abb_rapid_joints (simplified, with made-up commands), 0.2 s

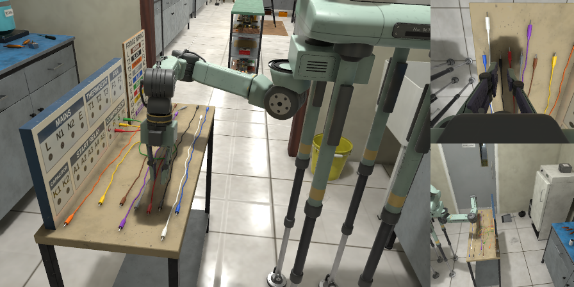R joints 23 96 -77 118 100 -91 7, 564 283 887, 1 13 -99, 100 -1 1, 18. Torso joints 602. Base. Camera 363 1019 1410, 6 -87 -49, -99 -10 4
MoveAbsJ [22.5,96.3,-76.5,117.7,100.3,-91.4,7.1], v10, fine, tool0;
g_MoveTo 18.4;
Set_torso [602.1];
Set_base [0.0,0.0,0.0];

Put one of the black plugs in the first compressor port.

MoveAbsJ [24.1,94.6,-77.6,119.3,98.7,-90.5,6.6], v80, fine, tool0;
